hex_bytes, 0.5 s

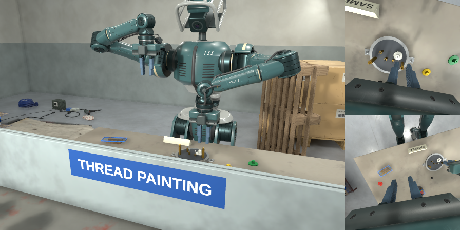R -111 162 1199, -1 100 0, 92 1 -39, 30. L 124 410 1035, 0 100 0, 92 0 -40, 20. Base. Camera 492, 0 28 96, 100 0 0

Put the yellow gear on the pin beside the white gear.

800800800800800800BA663BCB18808048119BCBAF800800800
